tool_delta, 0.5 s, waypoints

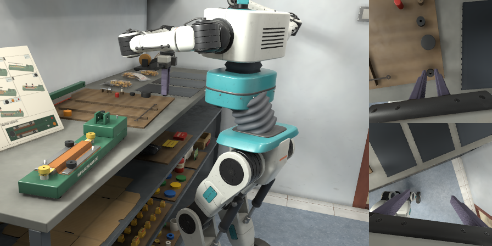R 236 230 1912, 0 100 0, 73 0 69, 128. L -66 384 1664, 0 100 0, 23 0 97, 24. Base. Camera 428, 2 30 95, 100 -5 0

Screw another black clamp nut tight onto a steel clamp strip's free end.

R500500500 L541343444501500437477 B500500500
